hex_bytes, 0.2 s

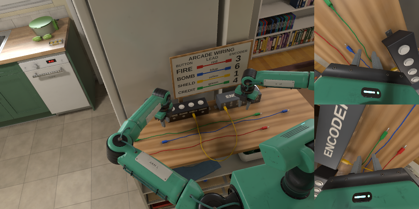R 352 1048 939, -1 100 0, 80 1 -60, 32. L -90 1044 864, 0 100 1, 57 -1 82, 32. Base. Camera 1130, -9 72 69, 99 13 0

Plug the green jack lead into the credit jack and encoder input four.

8AD8FA836802809AA2B5B9B66178407FB7FE579B5B800800800
